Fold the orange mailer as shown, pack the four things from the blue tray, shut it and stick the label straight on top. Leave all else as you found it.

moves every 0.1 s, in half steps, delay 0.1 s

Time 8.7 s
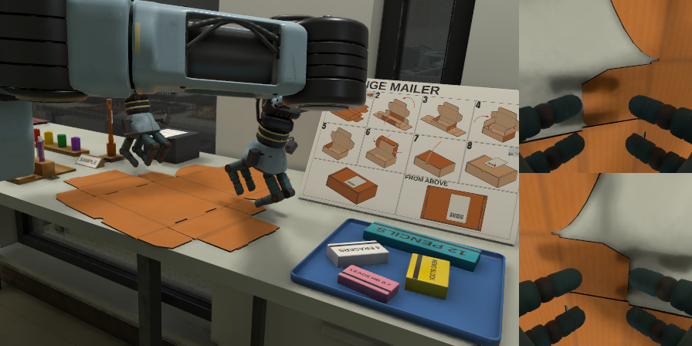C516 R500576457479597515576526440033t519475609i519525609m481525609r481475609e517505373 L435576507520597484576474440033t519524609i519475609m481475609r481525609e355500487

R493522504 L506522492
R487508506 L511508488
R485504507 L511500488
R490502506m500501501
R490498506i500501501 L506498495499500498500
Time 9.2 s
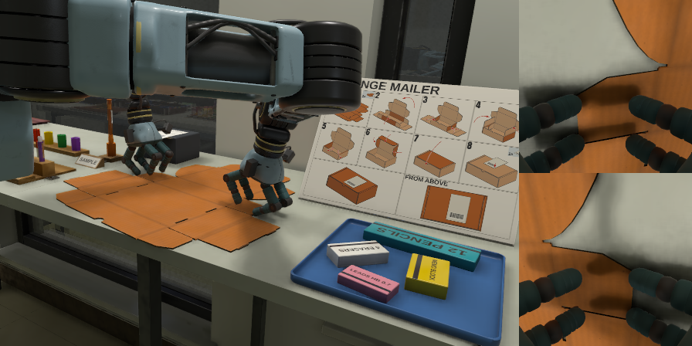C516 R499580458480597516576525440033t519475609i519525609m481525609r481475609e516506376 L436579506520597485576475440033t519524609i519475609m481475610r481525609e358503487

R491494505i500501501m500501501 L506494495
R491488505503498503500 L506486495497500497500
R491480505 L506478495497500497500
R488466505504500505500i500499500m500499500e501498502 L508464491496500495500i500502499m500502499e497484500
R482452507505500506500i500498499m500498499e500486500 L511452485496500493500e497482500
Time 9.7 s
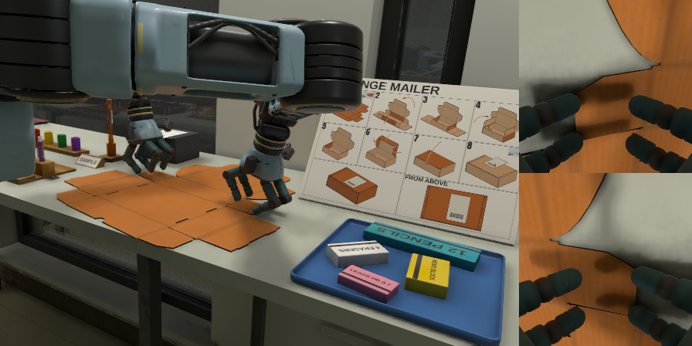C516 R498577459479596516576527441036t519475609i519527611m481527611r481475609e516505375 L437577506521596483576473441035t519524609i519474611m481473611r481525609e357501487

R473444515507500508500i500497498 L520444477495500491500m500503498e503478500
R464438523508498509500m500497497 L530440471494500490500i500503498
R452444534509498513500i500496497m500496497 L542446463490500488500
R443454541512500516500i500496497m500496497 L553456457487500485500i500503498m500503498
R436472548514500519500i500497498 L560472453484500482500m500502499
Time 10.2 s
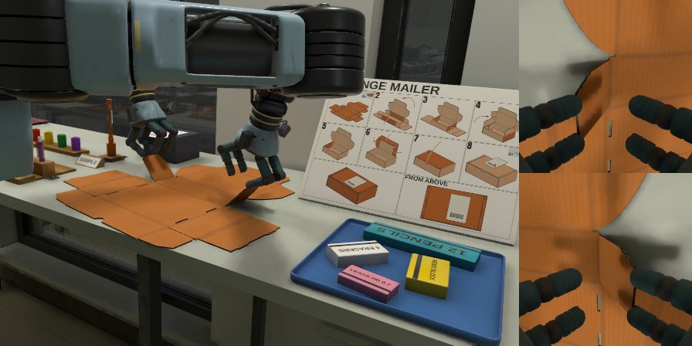C516 R494565462474594521574533442033t519475609i519525609m481525609r481475609e516502375 L442565502527594480574467442032t519524609i519476608m481476608r481525609e356497487

R433486548517500522500 L563486451483500478500
R436504545518500524500i500501502m500501502 L560502453482500476500
R443516541518500524500i500503503m500503503 L555514457481500475500i500497503m500498503
R452528534518500524500i500504504m500505504 L547524462482500476500i500496503m500496503
R461534528517500522500i500506505m500507505 L539532469483500478500i500494504m500495504
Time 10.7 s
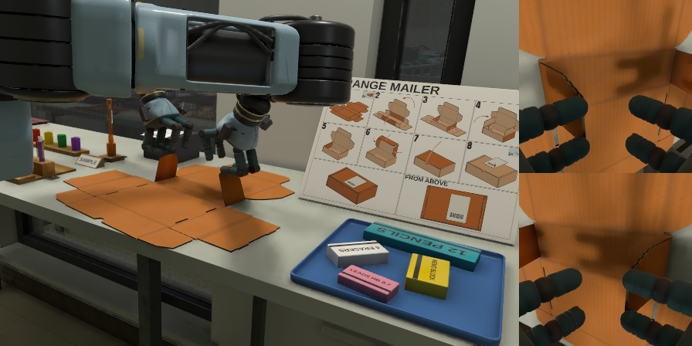C516 R480563472460586531568550447028t519475609i519520606m481520606r481475609e514505380 L454563492540586469568449447029t519524609i519480607m481480606r481525609e360501487

R467536523518500524500i500505504m500505503 L532536475483500478500i500494503m500495503
R470536518520500523500i500504502m500501500 L523538478483500478500i500496502m500498501
R478538511514500517500 L515538481487500482500i500497502
R484534509 L511534485492500488500
L506520492
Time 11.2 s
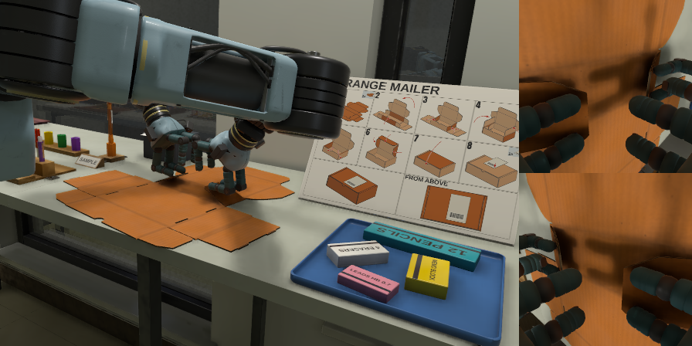C516 R474571477448575540560566454034t519475609i519526610m481525609r481475609e513514380 L461571487552575459559434453034t519524609i519474611m481475610r481525609e361510486

R499500498500500500500 L499500498500500500500i500499500
R517462483491502487500 L479462513510500512500
R536430466481500475500 L458430528521500527500i500500499
R558426442471500464500 L430426542529500536500i500500499
R568444423470500462500i500499499 L407444546528498539500i500501499e471422504
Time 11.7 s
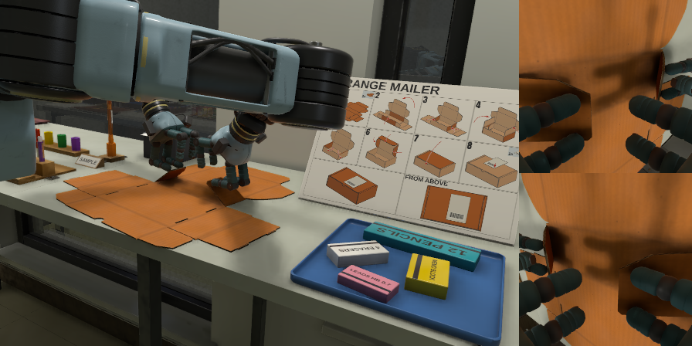C516 R477566475454581536564558450035t519475609i519526611m481525609r481475609e514511380 L457566490546581464564442450034t519524609i519474610m481475610r481525609e360508487

R558474402473500465500 L392474531526500533500e450438501
R535498390478500472500 L383498506522500528500
R501516380483500480500e519480428 L384516471516500521500
R473524378488500486500e517490425 L386522442510500515500
R453524376492500491500e512494423 L392526424506500510500
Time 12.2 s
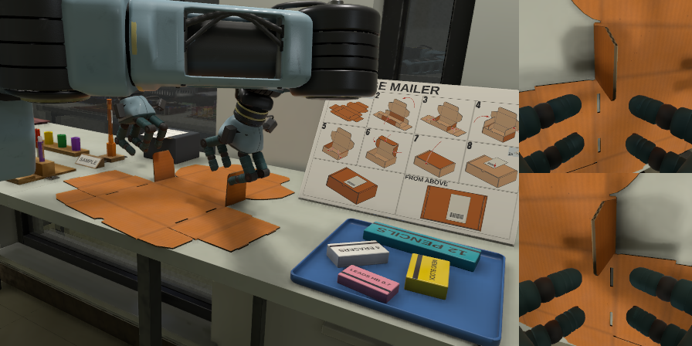C516 R486563453473594522574535442034t519475609i519525610m481525609r481475609e518501369 L435563493528594479574465442034t519524609i519475610m481475610r481525609e348495487

R445524378492500494500e509502426 L395524416505500509500
R440524380493498495500e503504431 L399524411502500509500
R439524381493498495500e502506432 L400522409502502509500
R438524379493498495500e499508435 L400524409502502509500
R441520387493500495500 L405522415
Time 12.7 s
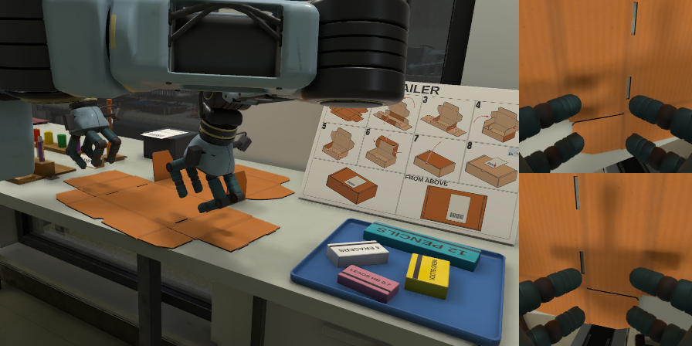C516 R474569428478596518576529441034t519475609i519525610m481525609r481475609e520501352 L413568475523596483575471441034t519524609i519475610m481475610r481525609e328495482

R456514419 L433516439501500504500
R476508457 L465508466
R493504485 L490502488500500503500
hold
hold
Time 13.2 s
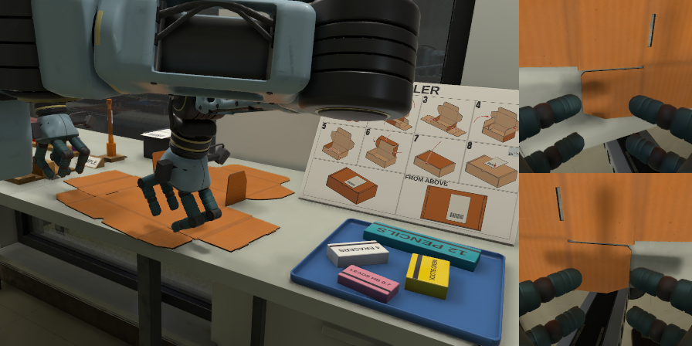C516 R468571416480597516576526441034t519475609i519525610m481525609r481475609e519502344 L402571466521596484576474441034t519524609i519475610m481475610r481525609e317498477

hold
hold
R497498497 L496498498
R499500496 L496500498
hold
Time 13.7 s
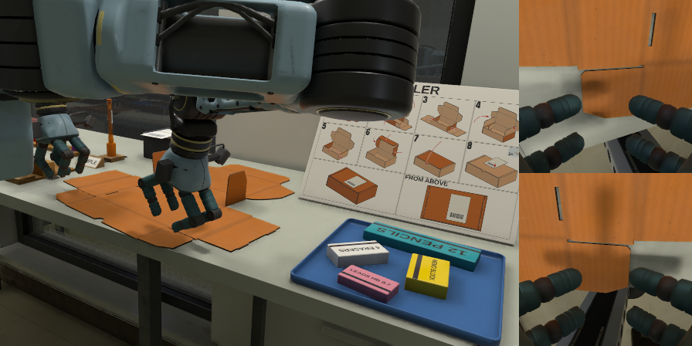C516 R468571415479597516576526441034t519475609i519525610m481525609r481475609e519502344 L402571466521597484576474441034t519524609i519475610m481475610r481525609e317497477

L497500497
hold
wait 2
R498524501 L504526499
R498548501 L508550501
R498556501 L508558501
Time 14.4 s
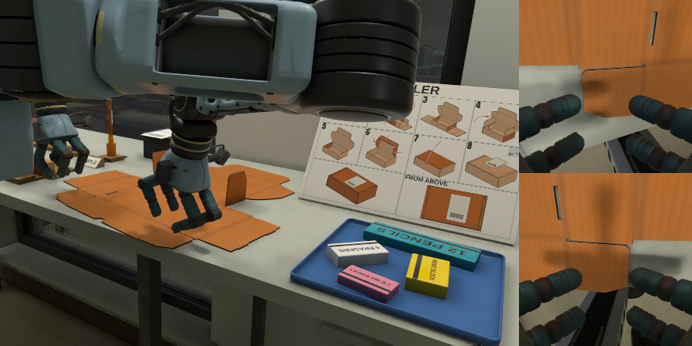C516 R468573415480597516576526441034t519475609i519525610m481525609r481475609e519503344 L402573466521597484576474440034t519524609i519475610m481475610r481525609e318498478

R497544500 L504544499
R490524504 L508524493
R485508507 L509510486
R485502507 L511502488
R492500507m500501501
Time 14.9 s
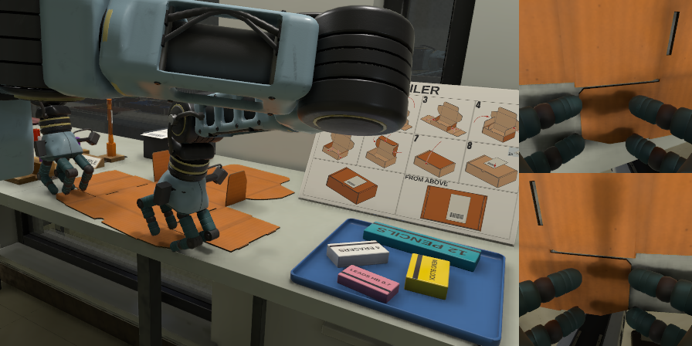C516 R467580416480597516576526441033t519475609i519524609m481524609r481475609e519505347 L404580465520597484576474440033t519524609i519475609m481475609r481525609e321500480

R494498505 L508498493
R493494504501498502500i500500501 L506494495499500498500
R493488504 L505488493497500497500
R493480504503498503500 L505480493
R491466505504500505500 L508466491496500495500i500502499m500502499
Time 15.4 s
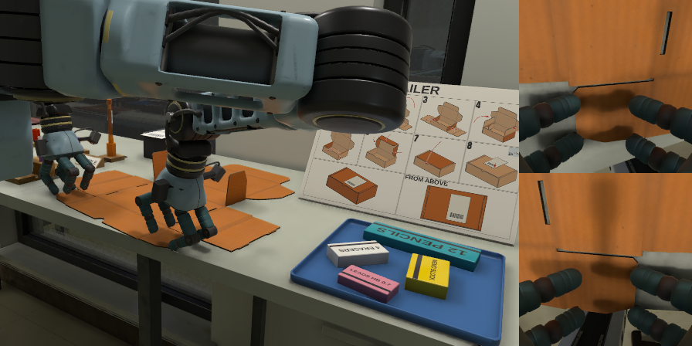C516 R466579417480597516576525441035t519475609i519527611m481527611r481475609e520505348 L405579465521597484576474441035t519524609i519473611m481473611r481525609e321499480

R485454507505500506500i500498498m500498498 L512452487495500494500
R475444514507500508500i500497497m500497497 L520444480495500491500m500503497
R467440523508498509500i500496497m500496497e503480519 L532442472494500490500i500504497m500504497
R454446532509498513500i500496497m500496497e503482531 L544446465491500487500
R445456540512498516500e500486537 L553456457487500485500i500504497m500504497
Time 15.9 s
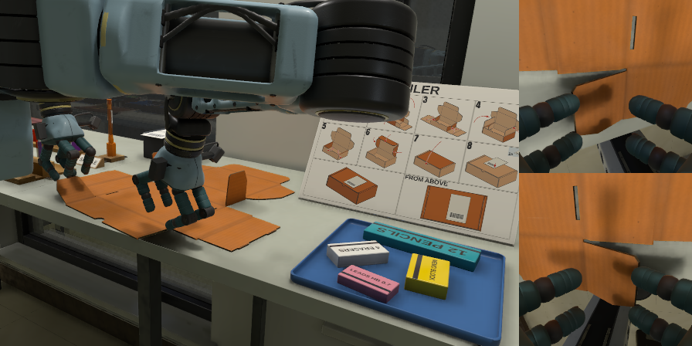C516 R463568419476595519575531442034t519475609i519526610m481525610r481475609e520501348 L408568462525595481575469442034t519524609i519474610m481474610r481525609e321497479

R439470545516500521500i500498499m500498499e502498538 L559472452483500480500
R437484547518500524500m500500501e499508538 L562484449480500477500i500500501
R439500545519500525500i500501502e500514534 L559500452481500475500m500498502
R443514541519500525500i500503503m500503503 L554514456482500476500i500496503m500497503e525512513
R451526535518500524500i500505504m500505504 L547524462483500478500i500495504m500495504
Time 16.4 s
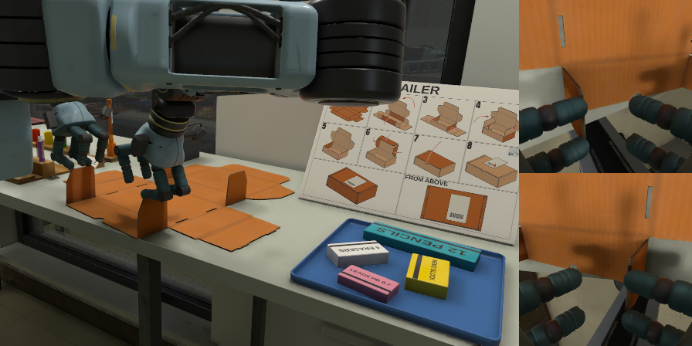C516 R450562429463588529570547446028t519475609i519520606m481520606r481475609e520502356 L420562453537588471570453446028t519524609i519480606m481480606r481525609e327497482

R460532530517500522500i500507505m500507505 L539532469483500478500i500494505m500494505
R467536523518500524500 L530536474482500476500m500494505
R473536518518500524500m500502501 L523538478482500476500m500498502
R478538511514500517500 L515538481487500482500m500499500
R485534507m500499499 L512534487i500500499
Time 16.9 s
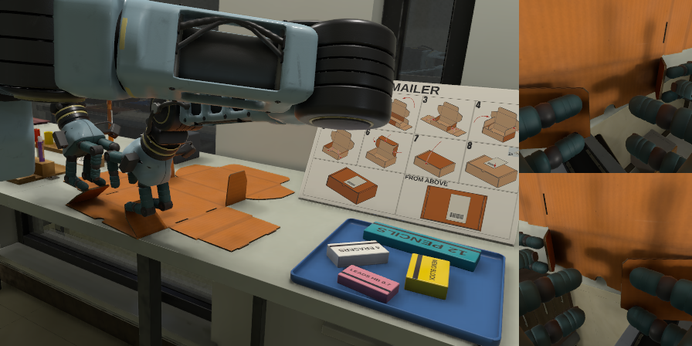C516 R443569435449577539561564453034t519475609i519526610m481526610r481475609e519509358 L428569447550577460561436453034t519524609i519475610m481475610r481525609e329503483

R491522502504500505500 Lm500500499
R500500497500500500500 L500500500
R518462484491500487500 L481462511510500512500
R540428470479500473500 L461428528521500527500
R567424455473500463500i500499500 L440424552529500536500
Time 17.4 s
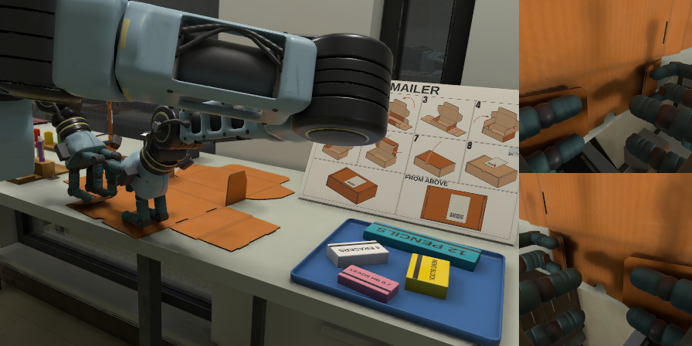C516 R442571435449576540560565453034t519475609i519526610m481525609r481475609e519509358 L428571446551576460560435454033t519524609i519475609m481475609r481525609e330504483

R590440451470500462500 L431440576530500538500e468450485
R610468468474500467500i500499499 L442468598526500533500e482464489
R621488493478500474500 L462488615521500527500
R627506512484500482500 L480504626514500522500
R629516518488500486500 L484514631512500516500
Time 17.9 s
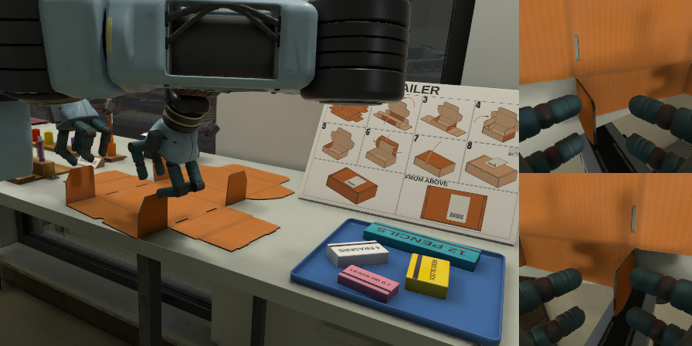C516 R464561428470592523573538443033t519475609i519525610m481525609r481475609e520500350 L416561466531592477573462443033t519524609i519475609m481475609r481525609e325494481

R627528503491500487500e499500474 L472528623509500513500
R623538483492500488500e497502469 L454538614509500511500
R621544469492500488500 L438546609508500509500
R613546465494500490500 L435546602508500509500
R580532473 L454534572
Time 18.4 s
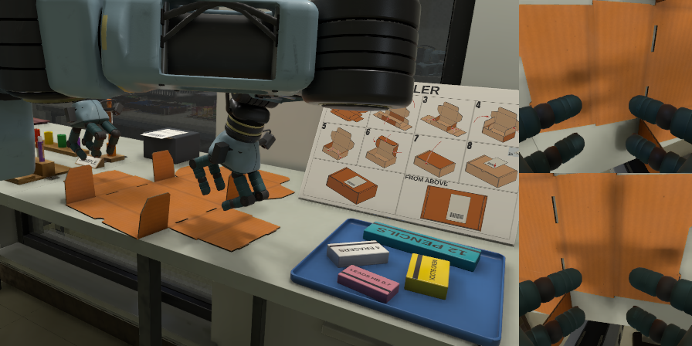C516 R491568427477596517576529441033t519475609i519525609m481525609r481475609e519501343 L409568491522596482575471441033t519524609i519475609m481475609r481525609e324497481

R542518485 L475518538
hold
R503500497499500498500
hold
hold
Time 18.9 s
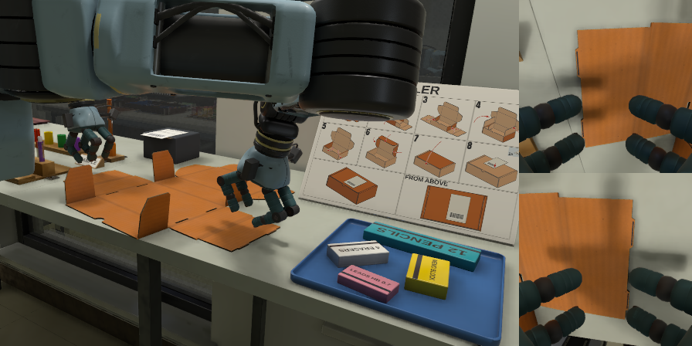C516 R499571424479597516576526441033t519475609i519525609m481525609r481475609e519502341 L404571498520597484576474441033t519524609i519475609m481475609r481525609e324497481

hold
hold
hold
R498498501 L502500499
hold
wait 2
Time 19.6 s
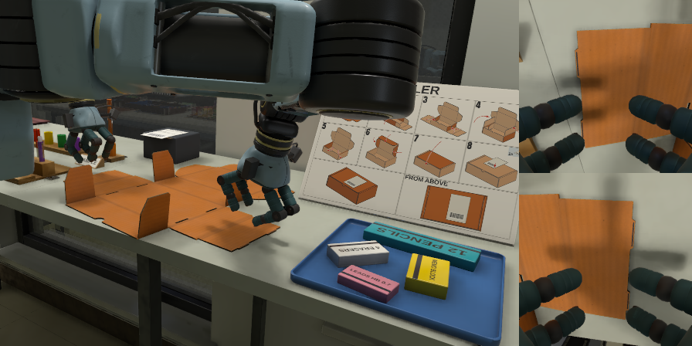C516 R499571425479597516576526441033t519475609i519525609m481525609r481475609e519502342 L404571499520597484576474441033t519524609i519475609m481475609r481525609e324497481

R499500498 L499498498
hold
R499514498 L499512498
R498538501 L500538497
R497552503 L502554496
R497550503 L502550496
R494534502 L505532493502498499500
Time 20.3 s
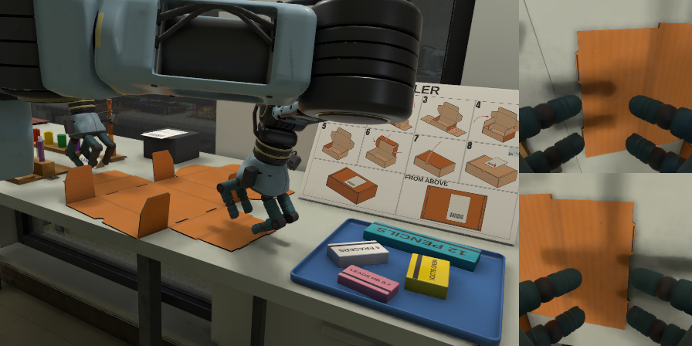C516 R499576425479597515576526441033t519475609i519525609m481525609r481475609e519503343 L405576498520597484576474441033t519524609i519475609m481475609r481525609e325499482

R487516506 L509514489
R484504506 L512504487
R485502507i500501501m500501501 L512502490500500500500
R488500505 L509498492i500500501
R491498505 L508496493
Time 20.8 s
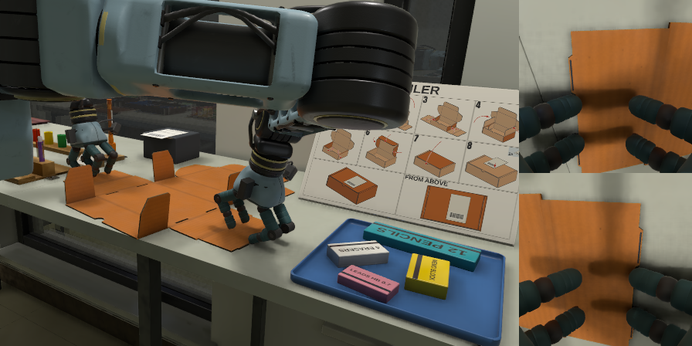C516 R498580426480597516576525441033t519475609i519525609m481525609r481475609e519504345 L406580497520597485577475441033t519524609i519475609m481475609r481525609e327500482

R491494505501498502500 L508492493
R491488505503498503500 L508488493497500497500
R488476505504498505500 L508476491496500495500m500502499
R487464506504500505500 L511464488495500494500i500502498m500503498
R479452510505500506500i500497498m500497498 L517452483496500493500i500503497m500504497e499484498
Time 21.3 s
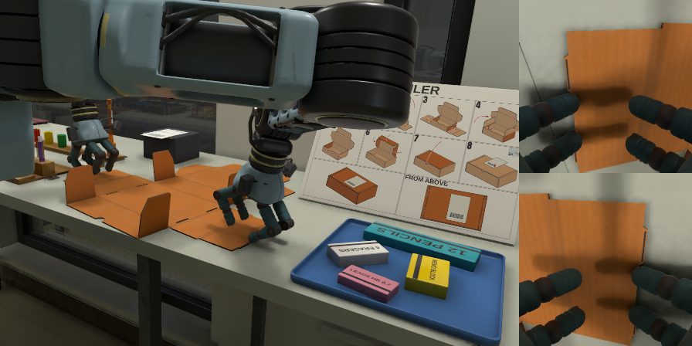C516 R497578427479596516576526441036t519475609i519527612m481527611r481475609e519504345 L406578497521596484577474441036t519524609i519473612m481472612r481525609e327500482

R472444516507500508500i500496497m500496497 L524446476495500491500i500504496m500505496e503484500
R461446526508498512500i500495496m500495496 L536446469492502488500i500505496e507484502
R451452535510498515500 L547452462488502486500i500505496m500506495
R443466541513498518500i500495496m500495496 L554466456486500483500i500504497
R442480543517500522500 L555480457483498480500
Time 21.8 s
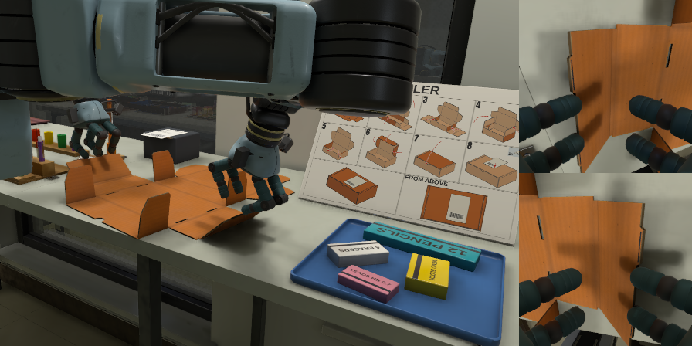C516 R492565431474594521575534443032t519475609i519524608m481523608r481475609e519502346 L412565493527594479574466442031t519524609i519477607m481477607r481525609e327496482

R443492541518500524500e504502517 L553490457483498478500m500500501
R449502536517500522500i500501503m500502503 L547500462483500478500i500498503m500499502
R460506527514500519500i500503504m500504504 L539506469486500481500i500496504m500497504
R473508518509500513500i500505505m500506505 L526508478490500485500i500495505m500496505
R496504501501500504500i500506505m500507505 L503504495497500497500i500494505m500495505
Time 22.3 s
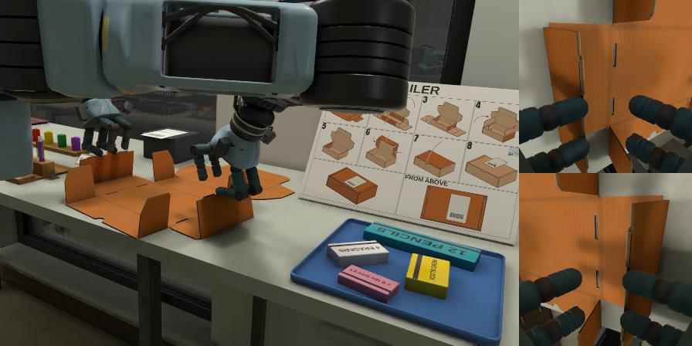C516 R481563439461587531569550447028t519475609i519520606m481520606r481475609e520502349 L422563485539587470569450447028t519524609i519480606m481480606r481525609e328498483

R523496480492500491500i500507505m500508505 L475496517508500509500i500493505m500494505
R551494458484500479500i500508505m500508505 L446496539516500521500i500492505m500493505
R572504443479500473500i500509505m500509505 L427504553519500525500i500491505m500492505
R575528440481500475500i500508505m500509505 L422528557519500525500i500491504m500492504e482494492
R568556447483500480500i500507504 L431556549516500521500e488504495
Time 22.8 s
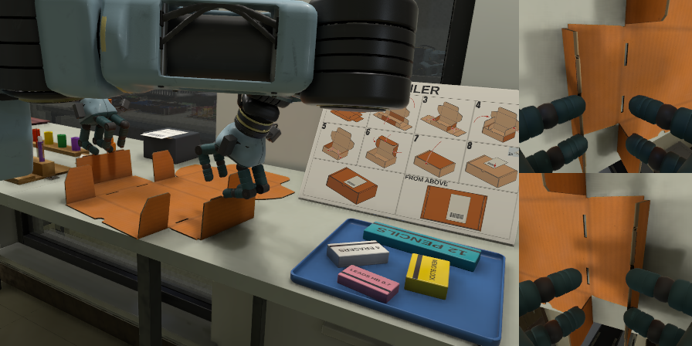C516 R489563433470592524573538444034t519475609i519525610m481525610r481475609e519501345 L414563491531592476573461444033t519524609i519475610m481475610r481525609e325497481

R548560461488500486500 L451560535510500515500m500496502e496504498
R526540475i500499498m500499498 L472540519i500501499m500501499
Ri500497497m500497497 L487516506i500502498m500502498
R500502494
hold
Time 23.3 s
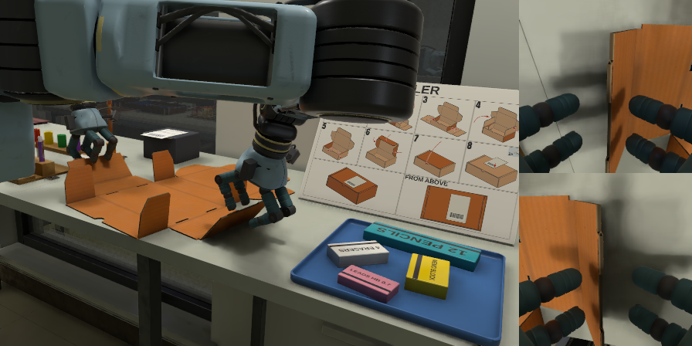C516 R497572427477596518576529442035t519475609i519526610m481526610r481475609e519503342 L406572497523596482576470442035t519524609i519474611m481474611r481525609e324498481

Li500501499m500501499
R488512508500500497500 L511512491501500502500
R467536523498500494500 L532534475504500505500
R449546536 L550546460505500506500
R439540545496500495500e504502578 L560540453
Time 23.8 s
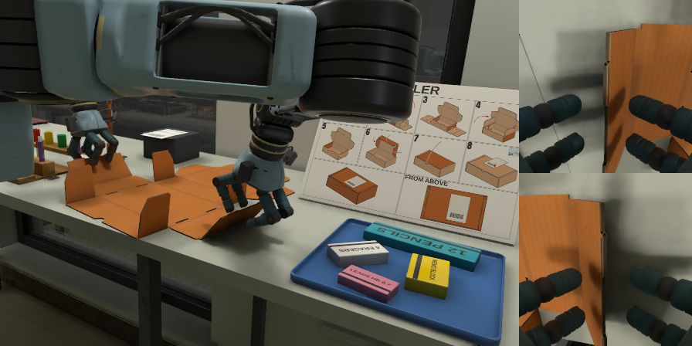C516 R495574428478596517576528441034t519475609i519525610m481525609r481475609e519503345 L408574496522596483576472441033t519524609i519475610m481475610r481525609e326498482

R446522542e501500565 L554522456
R458508528 L539508466
R472494516 L522494476
R479488510 L515488484
R484474512 L515474487
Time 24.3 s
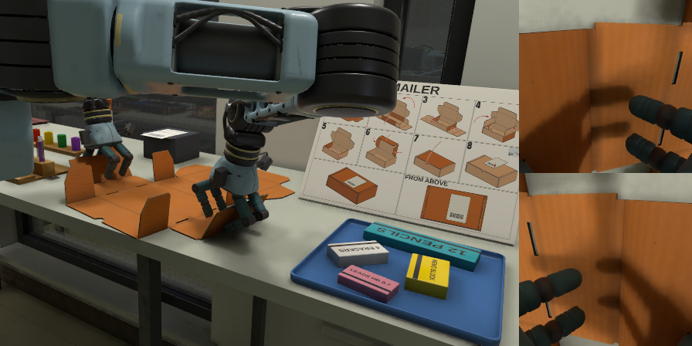C516 R486578435480597515577525441035t519475609i519526610m481526610r481475609e520503357 L417578489520597485577475441034t519524609i519474610m481474610r481525609e336498485

R484458512i500498499m500499499 L515458490m500501499
R478444514m500499499 L520444483i500501499
R470438518i500498499 L527438476
R463440524 L535440470m500502499
R457448530i500498498m500498499 L542448466
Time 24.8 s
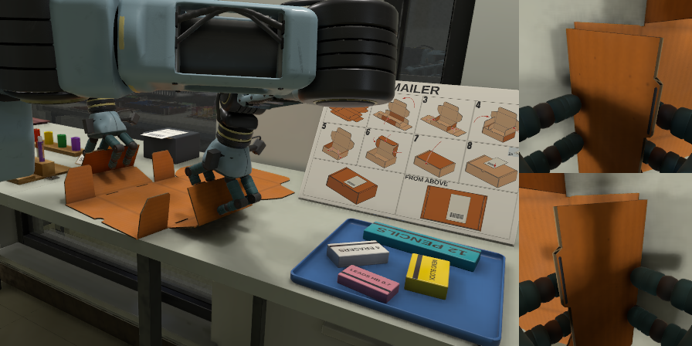C516 R483570438480597515576525441034t519475609i519526610m481526610r481475609e520501359 L421570486520597485577475441034t519524609i519474610m481474610r481525609e337495485

R455460534 L544460465i500501499
R457472532i500498498 L541472467i500501500m500502499
R478474517i500498499 L520474483500500500500
R511470491499498498500 L487468509503500503500i500500501
R539452469493500492500i500499500m500500501e504474468 L460450530507500508500e474474491
